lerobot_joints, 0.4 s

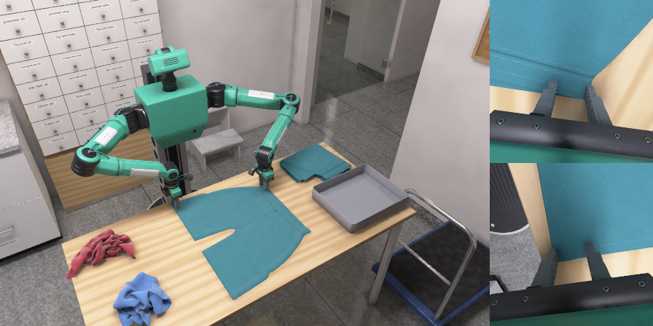R joints 102 42 -125 130 -102 63 -2, 410 -177 20, 0 0 -100, 100 0 0, 40. L joints 84 54 -101 111 -99 77 -31, 527 268 17, -1 0 -100, -100 -1 1, 40. Torso joints 586. Base. Camera 1791 -586 1369, -68 40 -62, 51 86 -1
{"right_j1.pos": 101.9, "right_j2.pos": 42.0, "right_j3.pos": -125.3, "right_j4.pos": 130.1, "right_j5.pos": -101.8, "right_j6.pos": 63.5, "right_j7.pos": -2.1, "right_grip.pos": 37, "left_j1.pos": 84.5, "left_j2.pos": 54.0, "left_j3.pos": -101.5, "left_j4.pos": 110.9, "left_j5.pos": -98.8, "left_j6.pos": 76.7, "left_j7.pos": -31.4, "left_grip.pos": 36, "t1.pos": 585.8, "forward.pos": 0.0, "left.pos": 0.0, "turn_left.pos": 0.0}

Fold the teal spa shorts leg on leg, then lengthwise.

{"right_j1.pos": 102.1, "right_j2.pos": 42.2, "right_j3.pos": -125.2, "right_j4.pos": 130.3, "right_j5.pos": -101.6, "right_j6.pos": 63.6, "right_j7.pos": -2.1, "right_grip.pos": 37, "left_j1.pos": 84.5, "left_j2.pos": 54.0, "left_j3.pos": -101.5, "left_j4.pos": 110.9, "left_j5.pos": -98.8, "left_j6.pos": 76.6, "left_j7.pos": -31.3, "left_grip.pos": 36, "t1.pos": 585.8, "forward.pos": -0.2, "left.pos": -0.2, "turn_left.pos": 0.0}
